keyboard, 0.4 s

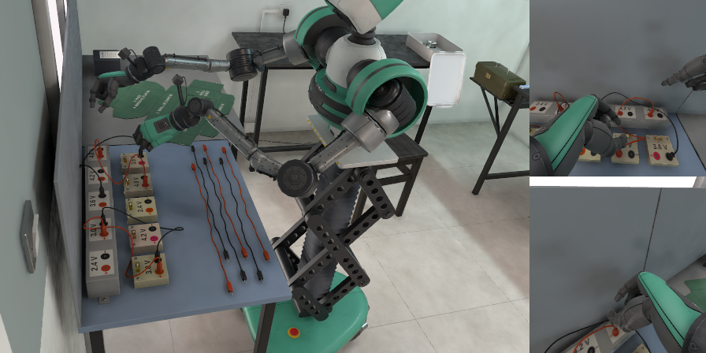R -416 733 1301, -35 79 -50, -83 -2 55, 10, tips 15 29 125, 15 65 126, 6 43 74, -10 40 66, -21 39 59. L -257 773 1207, -36 80 49, 81 0 59, 10, tips 15 -29 124, 15 -65 125, 7 -43 74, -10 -40 66, -22 -39 60. Base. Camera 972, 7 58 81, 99 -12 0

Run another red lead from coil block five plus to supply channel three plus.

R> d8 w1 i4 q1 l1 x1 L> d8 s10 k4 e1 l2
